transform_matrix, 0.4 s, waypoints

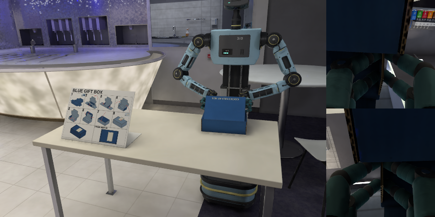R 418 -114 119, 100 6 -1, -6 100 4, 0, tips 19 -5 129, 19 8 128, -19 8 129, -19 -5 129. L 402 107 121, 100 8 -1, -8 100 -4, 0, tips 19 9 130, 19 -4 130, -19 -7 129, -19 7 130. Base. Camera 1896 192 612, -88 -35 -32, -36 93 -4
right matrix: -0.010 -0.055 0.998 0.418 0.039 0.998 0.055 -0.114 -0.999 0.039 -0.008 0.119; gripper: 0.000; thumb: 0.019 -0.005 0.129; index: 0.019 0.008 0.128; middle: -0.019 0.008 0.129; ring: -0.019 -0.005 0.129
left matrix: -0.002 -0.076 0.997 0.402 -0.043 0.996 0.075 0.107 -0.999 -0.042 -0.006 0.121; gripper: 0.000; thumb: 0.019 0.009 0.130; index: 0.019 -0.004 0.130; middle: -0.019 -0.007 0.129; ring: -0.019 0.007 0.130
base: 0.000 0.000 0.000

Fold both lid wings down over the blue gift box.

right matrix: -0.009 -0.055 0.998 0.418 0.024 0.998 0.055 -0.113 -1.000 0.025 -0.008 0.118; thumb: 0.018 0.009 0.122; index: 0.019 -0.016 0.113; middle: -0.019 -0.013 0.117; ring: -0.019 0.022 0.110
left matrix: -0.011 -0.080 0.997 0.403 -0.027 0.996 0.079 0.107 -1.000 -0.026 -0.013 0.119; gripper: 0.011; thumb: 0.019 0.019 0.130; index: 0.019 -0.016 0.130; middle: -0.019 -0.016 0.130; ring: -0.019 0.017 0.130
